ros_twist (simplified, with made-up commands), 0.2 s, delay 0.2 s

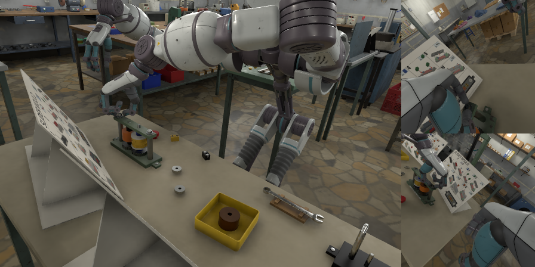R 573 -532 202, 0 0 -100, 94 35 0, 44, tips 21 26 153, 30 90 155, 6 90 154. L 691 -225 111, -1 1 -100, -76 66 1, 5, tips 24 -40 133, 26 -76 135, 9 -54 93. Base. Camera 1152 532 514, -67 -57 -47, -67 74 7

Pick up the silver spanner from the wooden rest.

right_twist: {linear: {x: 0.000, y: 0.000, z: 0.000}, angular: {x: 0.00, y: 0.00, z: 0.00}}
right_gripper: {position: 0.044}
right_thumb: {thumb_x: 0.000, thumb_y: 0.000, thumb_z: 0.000}
right_index: {index_x: 0.000, index_y: 0.000, index_z: 0.000}
right_middle: {middle_x: 0.000, middle_y: 0.000, middle_z: 0.000}
left_twist: {linear: {x: -0.007, y: 0.003, z: 0.001}, angular: {x: -0.03, y: -0.02, z: 1.90}}
left_gripper: {position: 0.005}
left_thumb: {thumb_x: 0.000, thumb_y: 0.000, thumb_z: 0.000}
left_index: {index_x: 0.000, index_y: 0.000, index_z: 0.000}
left_middle: {middle_x: 0.000, middle_y: 0.000, middle_z: 0.000}
cmd_vel: {linear: {x: 0.000, y: 0.000}, angular: {z: 0.00}}
